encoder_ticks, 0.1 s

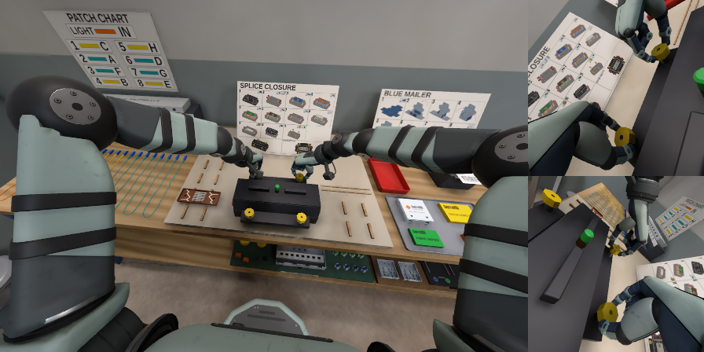R joints 127 19 30 89 2 -27 -66, 564 -80 100, -1 0 -100, 44 90 -1, 12, tips 12 23 104, 13 58 105, 5 37 55, -9 34 50. L joints 134 13 32 102 21 1 -25, 564 82 100, 0 1 -100, -93 37 0, 13, tips 14 -21 104, 13 -56 105, 5 -37 56, -9 -34 50. Torso joints 672. Base. Head 6 49. Camera 133 8 583, 65 7 -75, 10 -99 0
3491,2265,2387,3055,2070,1738,1301,12,12,23,104,13,58,105,5,37,55,-9,34,50,3569,2193,2409,3211,2282,2054,1768,13,14,-21,104,13,-56,105,5,-37,56,-9,-34,50,672,0,0,2048,2115,2603

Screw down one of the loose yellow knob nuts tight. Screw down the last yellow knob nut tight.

3531,2261,2405,3156,2167,1928,1495,0,15,37,100,15,44,101,5,37,53,-9,35,48,3539,2249,2365,3140,2107,1892,1469,0,14,-35,100,15,-43,101,5,-37,55,-9,-35,48,673,0,0,2048,2115,2603
